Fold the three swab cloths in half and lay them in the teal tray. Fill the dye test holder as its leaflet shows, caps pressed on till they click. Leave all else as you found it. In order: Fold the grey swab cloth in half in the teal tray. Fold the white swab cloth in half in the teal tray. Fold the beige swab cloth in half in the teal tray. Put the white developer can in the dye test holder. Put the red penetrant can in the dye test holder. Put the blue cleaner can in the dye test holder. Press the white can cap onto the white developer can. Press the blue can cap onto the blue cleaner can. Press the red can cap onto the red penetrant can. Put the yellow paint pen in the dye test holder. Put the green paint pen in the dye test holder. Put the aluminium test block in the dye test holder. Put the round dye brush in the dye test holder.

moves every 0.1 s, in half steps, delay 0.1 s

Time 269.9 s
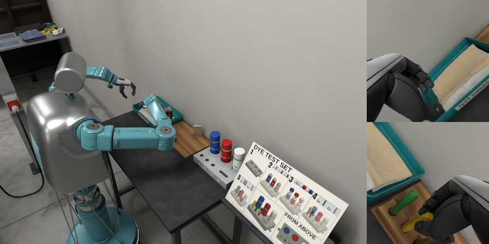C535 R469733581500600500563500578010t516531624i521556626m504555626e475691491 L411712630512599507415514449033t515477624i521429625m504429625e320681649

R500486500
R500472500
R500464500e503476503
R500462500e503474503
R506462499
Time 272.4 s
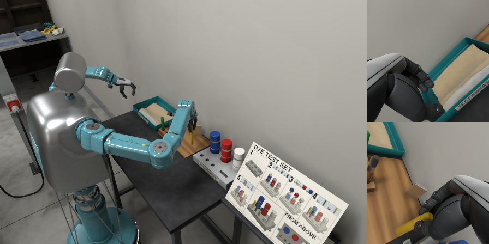C535 R507718541500600499533500594010t516531625i521556626m504555626e474683453 L411712630512599507415514449033t515477624i521429625m504429625e320681649

R530500458500494500500
R528500459500494500500
R527502461500494500500
R524506466
R521510470498498500500
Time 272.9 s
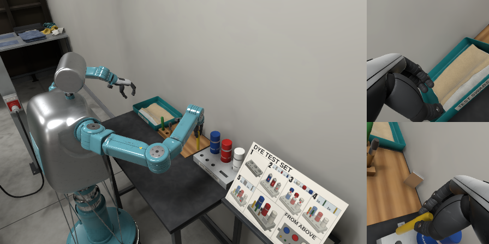C535 R515719531500600500528500596010t516531625i521556626m504555626e472683448 L411712630512599507415514449033t515477624i521429625m504429625e320681649

R518516475
R514518483500498500500
R509512490e497496493
hold
hold
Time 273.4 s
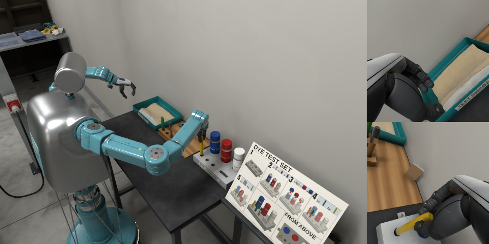C535 R518722526500600500527500596010t516531625i521556626m504555626e471683446 L411712630512599507415514449033t515477624i521429625m504429625e320681649

hold
R500506500
R500512500
R500518500
R500522500
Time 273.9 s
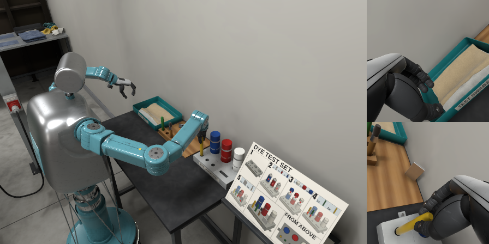C535 R518724526500600500527500596010t516531625i521556626m504555626e471683446 L411712630512599507415514449033t515477624i521429625m504429625e320681649

R500524500
R500524500
R500526500
R500524500
R500520500
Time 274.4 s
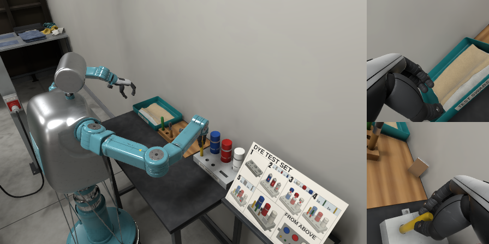C535 R518731527500600500527500596010t516531625i521556626m504555626e470685446 L411712630512599507415514449033t515477624i521429625m504429625e320681649

R500516500
hold
R500502500
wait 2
Rt500505499i500497499m500498499
Rt500501500i500499500m500499500
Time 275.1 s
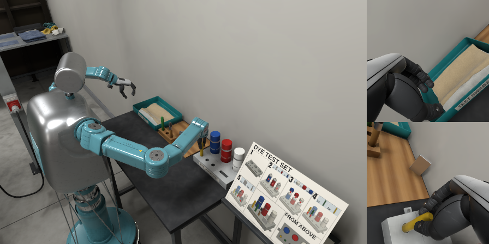C535 R518733526500600500527500596010t516530625i521556626m504555626e470686446 L411712630512599507415514449033t515477624i521429625m504429625e320681649

Rt500499500i500501500m500501500
Rt500498500i500502500m500502500
Rt500498500i500503500m500503500
Rt500497500i500503500m500503500
Rt500493499i500510499m500512499
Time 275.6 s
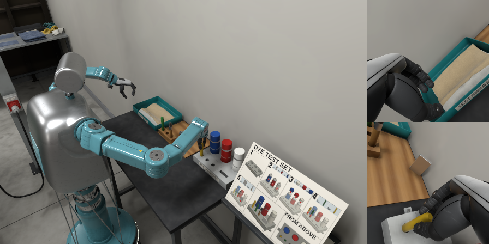C535 R518733526500600500527500596017t515527625i521559626m504559626e470686446 L411712630512599507415514449033t515477624i521429625m504429625e320681649

Rt500492499i500512499m500513499
Rt500495500
Rt500499500i500505500
Rt500502500m500501500
Rt500502500
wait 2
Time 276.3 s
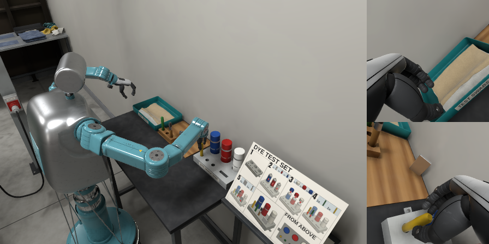C535 R518733526500600500527500596034t515522624i521571625m504571625e470686446 L411712630512599507415514449033t515477624i521429625m504429625e320681649

R500484500
R500466500
R497454503500502500500
R491454510500504500500
R481462522502506500500
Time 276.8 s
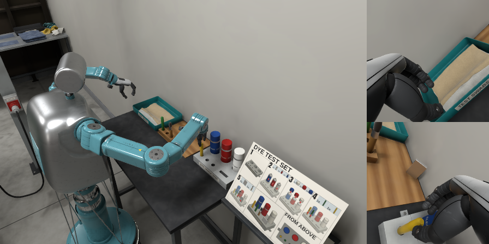C535 R517724527500600500528500596034t515522624i521571625m504571625e471684446 L411712630512599507415514449033t515477624i521429625m504429625e320681649

R469470536502510500500
R459478546502514498500
R453484553502516498500
R450490558502516498500e509494523
R449496560502516498500e512494529
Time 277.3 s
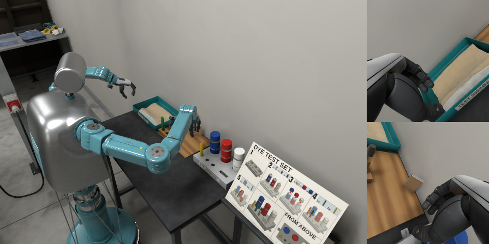C535 R506719540501600501540498592034t515522624i521571625m504571625e472682450 L411712630512599507415514449033t515477624i521429625m504429625e320681649

R447498564502518498500
R446498566502520498500
R446496566504520499500
R444498565504518499500
R444498567502518498500
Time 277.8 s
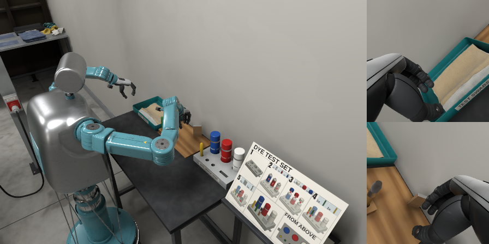C535 R492718557503600504555495583034t515522624i521571625m504571625e476684463 L410712630512599507415514449033t515477624i521429625m504429625e321681649

R444498567502520498500
R444496565502520498500
R444496565502518498500e502494582
R447498564502518498500
R449500562502518498500
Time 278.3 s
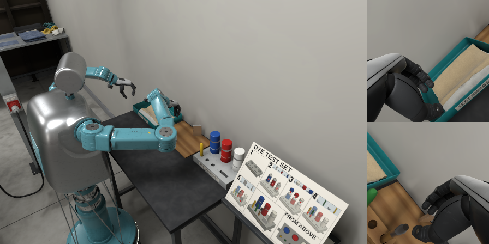C535 R477717575505600505569493572034t515522624i521571625m504571625e477684485 L411712630512599507415514449033t515477624i521429625m504429625e321681649

R448508556502518498500
R452516551500516498500
R455526545500514500500
R461532538500514500500
R474540523500510500500
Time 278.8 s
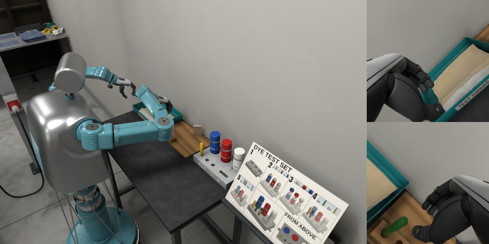C535 R465722589507600505579492561034t515522624i521571625m504571625e472687505 L411712630512599507415514449033t515477624i521429625m504429625e321681649

R487544511
R495546503e496518501
R500540500
R500524500
R500510500
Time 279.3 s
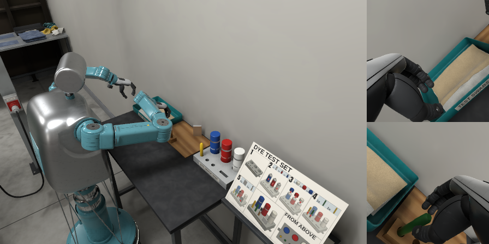C535 R463732590507600504580492559034t515522624i521571625m504571625e471692506 L411712630512599507415514449033t515477624i521429625m504429625e320681649

hold
hold
Rt500503500i500498500m500497500
Rt500505500i500496500m500495500
Ri500496500m500495500
Rt500504500i500496500m500495500
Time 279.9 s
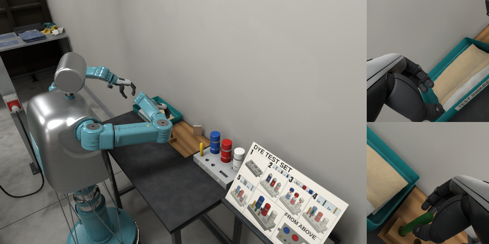C535 R463733590507600505580492559026t515526624i521568625m504567625e471692506 L411712630512599507415514449033t515477624i521429625m504429625e320681649

Rt500504500i500496500m500495500
Rt500504500i500496500m500495500
Rt500504500i500496500m500494500
Rt500504500i500496500m500494500
Rt499504500i500496500m500494500
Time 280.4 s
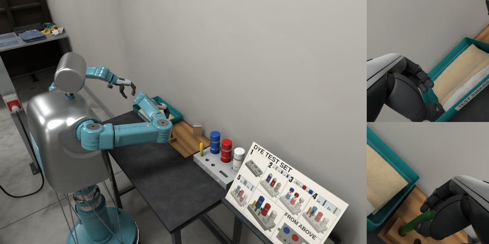C535 R463733590507600505580492559014t516531624i521562625m504559626e471692506 L411712630512599507415514449033t515477624i521429625m504429625e320681649

Rt499499500i500495500m500499499
Ri500495500m500500499
R500500500i500495500
Rt500507498i500499499m500497499
Rt501512497i500498498m500496499
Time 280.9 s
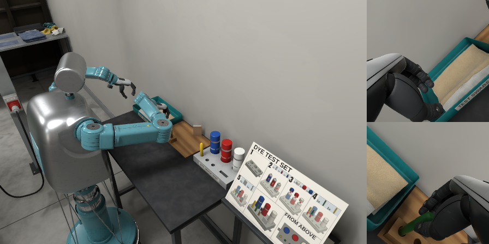C535 R463733590507600505580492559013t515530625i521557626m504558625e471692506 L411712630512599507415514449033t515477624i521429625m504429625e320681649

hold
Ri500496499m500496499
Rt501509498i499495499m500495498
hold
Rt501510498
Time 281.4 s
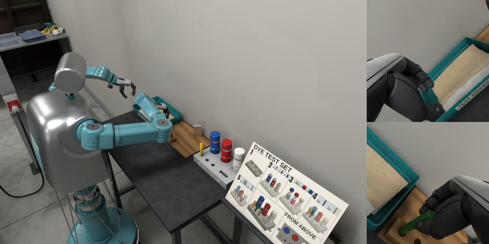C535 R463733590507600505580492559010t516533624i521558625m504558626e471692506 L411712630512599507415514449033t515477624i521429625m504429625e320681649

R500498500t500510497i500494498m501495498
R500488500
R500474500t500510497m501494498
R500466500t500511497
R500462500500502500500
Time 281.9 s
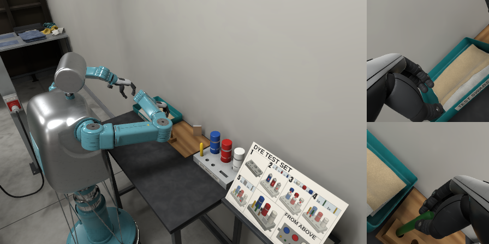C535 R463728590507600505580492559010t516533624i521558625m504558626e471690506 L411712630512599507415514449033t515477624i521429625m504429625e320681649

R501462496m500494497
R501466488
R504474474500502500500t500512496
R505482460
R505486452500504500500i499494497e515490460
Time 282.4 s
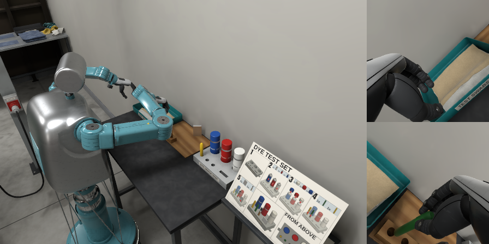C535 R464720585507600505581492558009t516533624i521558625m504558626e473686503 L411712630512599507415514449033t515477624i521429625m504429625e320681649

R506490448t500512496i499493497m501494497
R512492447500504500500t500513496
R520494447500504500500
R528498447498504500500
R532500448498504500500
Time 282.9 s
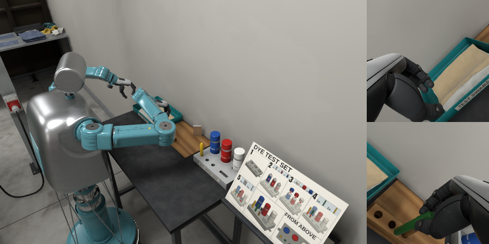C535 R468718571508600505583491555009t516533624i521557625m504558625e476685490 L411712630512599507415514449033t515477624i521429625m504429625e320681649

R537500447500504500500
R539500447500504500500e507492434
R540500450500504502500
R542500450498506502500
R544500450498506500500
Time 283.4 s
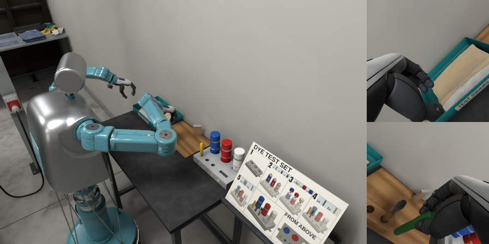C535 R478718557507600504585492552009t516533624i521557625m504558625e477685473 L411712630512599507415514449033t515477624i521429625m504429625e320681649

R546500451500506500500
R546500451500504500500
R546500451500504500500
R544500450500506500500
R544500450500506500500
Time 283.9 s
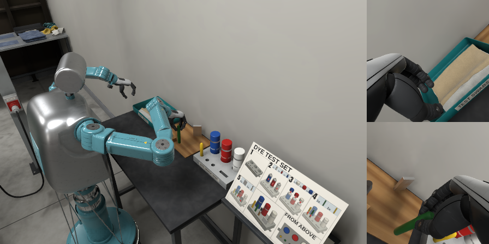C535 R491718543507600504588492548009t516533624i521557625m504558625e475684457 L411712630512599507415514449033t515477624i521429625m504429625e320681649

R544500450500504498500e483488447
R544500450500504498500
R544500452500506500500
R541500454500506500500
R541500456500504500500
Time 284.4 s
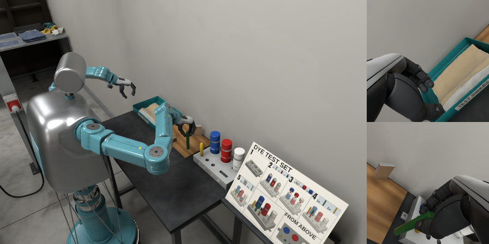C535 R502718530508600503590491543009t516533624i521557625m504558625e470682445 L411712630512599507415514449033t515477624i521429625m504429625e320681649

R539500455500504500500
R540502458500506500500
R539502462500506500500t499513496i500494498m500493497
R540502466500506500500
R540504468500506500500
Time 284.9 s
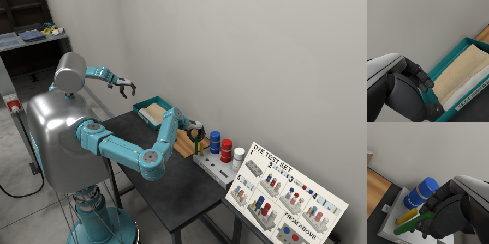C535 R513719519508600503592492539009t516533624i521557625m504557625e466681438 L411712630512599507415514449033t515477624i521429625m504429625e320681649

R538504476500506500500
R536504486
R533504497500502498500
R532506505
R525510508
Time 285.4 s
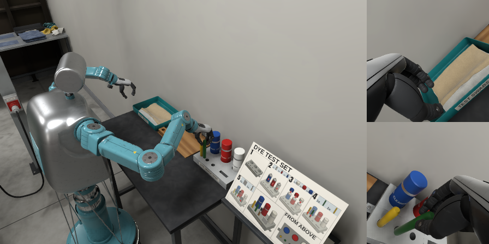C535 R523720516508600503593491536009t516533624i521557625m504557625e467681439 L411712630512599507415514449033t515477624i521429625m504429625e320681649

R517514506
R507510504
hold
hold
R500502500498500500500
R500504502496500501500
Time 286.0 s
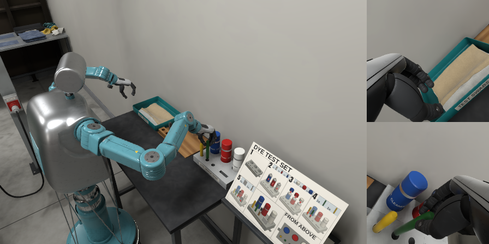C535 R525722517509600502593491536009t516533624i521557625m504557625e468682440 L411712630512599507415514449033t515477624i521429625m504429625e320681649

R498504502496500501500
R498504500496500499500
R498506500496500499500
R500506502i499495498m501492496
R500504502
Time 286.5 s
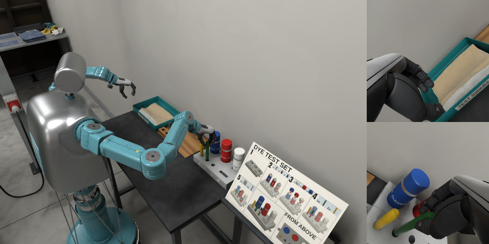C535 R524723517508600499593492537009t516533624i521557625m504557625e468683441 L411712630512599507415514449033t515477624i521429625m504429625e320681649

hold
hold
hold
R500500498
R498502498
hold
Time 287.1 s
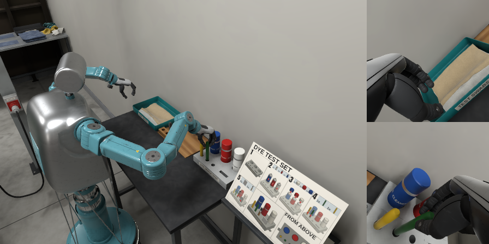C535 R524724517508600499593492537009t516533624i521558625m504557625e468683441 L411712630512599507415514449033t515477624i521429625m504429625e320681649

R498504500
R500510500
R500516500
R500520500e500498500
R500522500
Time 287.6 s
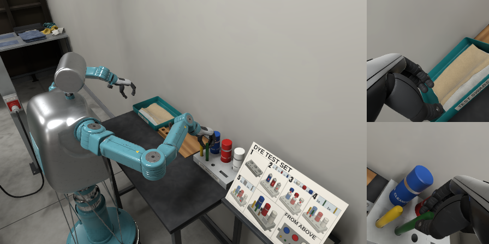C535 R524727517508600499593493537009t516533624i521558625m504557625e468683441 L411712630512599507415514449033t515477624i521429625m504429625e320681649

R500520500
R500522500
R500520500
R500516500
R500510500
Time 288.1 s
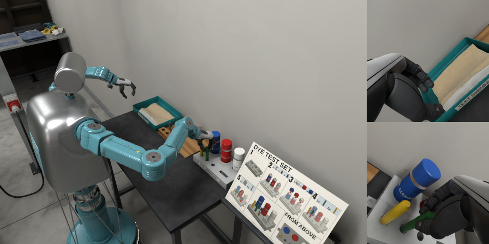C535 R524732517508600499593492537009t516533624i521558625m504557625e468684441 L411712630512599507415514449033t515477624i521429625m504429625e320681649

R500506500
hold
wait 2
Rt499506498i500498499m500496498
Rt500501500i500499500m500499500
Rt500499500i500501500m500501500
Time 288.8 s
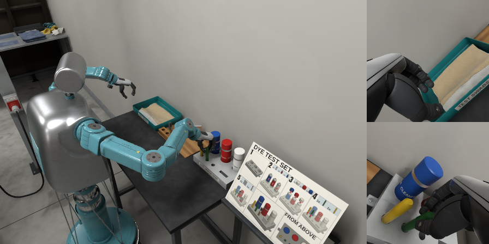C535 R524733517508600499593493537010t516532624i521558624m504558625e468685441 L411712630512599507415514449033t515477624i521429625m504429625e320681649

Rt500499500i500502500m500502500
Rt500498500i500503500m500502500
Rt500498500i500503500m500503500
Rt500492500i500509501m500510500
Rt500494500
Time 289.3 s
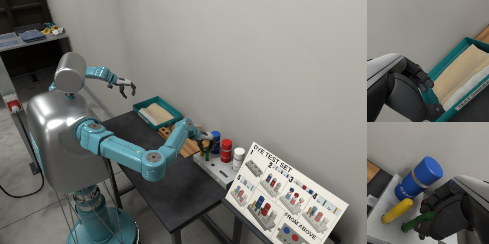C535 R524733517508600499593492537017t515529625i521561625m504561625e468685441 L411712630512599507415514449033t515477624i521429625m504429625e320681649

hold
hold
hold
hold
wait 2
R500484500
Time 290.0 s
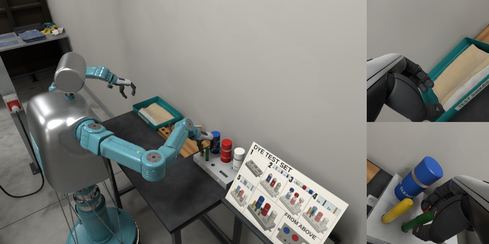C535 R524733517508600499593492537030t515524625i521569626m504570625e468685441 L411712630512599507415514449033t515477624i521429625m504429625e320681649

R500466500
R500456502
R497452505500498500500
R488454516500494502500
R482458527498488502500
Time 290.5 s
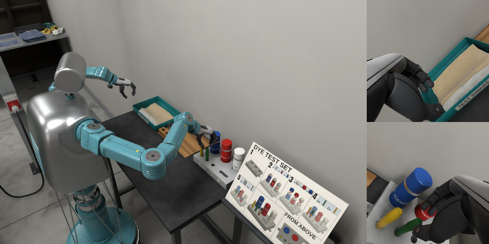C535 R523722518508600499592493538030t515524625i521569626m504570625e468682442 L411712630512599507415514449033t515477624i521429625m504429625e320681649

R479466538498484500500
R480476543497482497500
R484488544493478494500
R486498542491474494500
R486500544491474494500
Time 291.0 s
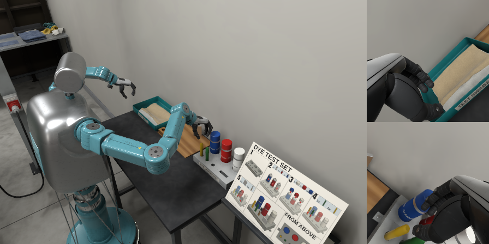C535 R518717529512599496583493555030t515524625i521569626m504570625e472682448 L410712630512599507415514449033t515477624i521429625m504429625e320681649

R486500546491474494500e512496529
R486500546490472491500e512492529
R486502546490472491500
R485502548491472494500
R485502550491472494500
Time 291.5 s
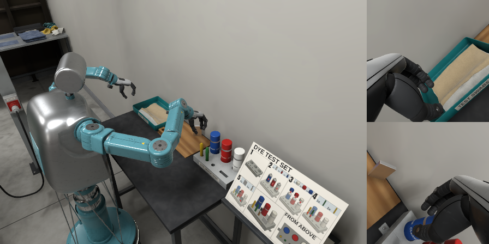C535 R515717542520598491566494575030t515524625i521569626m504570625e475681457 L411712630512599507415514449033t515477624i521429625m504429625e321681649

R484504552492472492500
R485510556492470490500
R488516563492470488500
R487520565494472488500
R487520565494474488500
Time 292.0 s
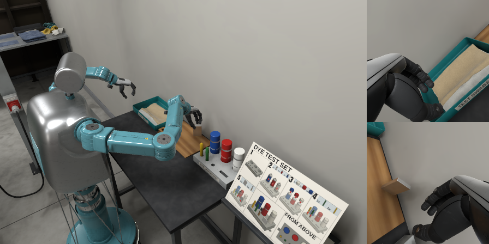C535 R512720557531594490543495590030t515524625i521569626m504570625e477683468 L411712630512599507415514449033t515477624i521429625m504429625e321681649

R487520565495474487500
R488520563497474487500
R488520561496474489500
R492522556496476491500
R493524550496478491500e497502538
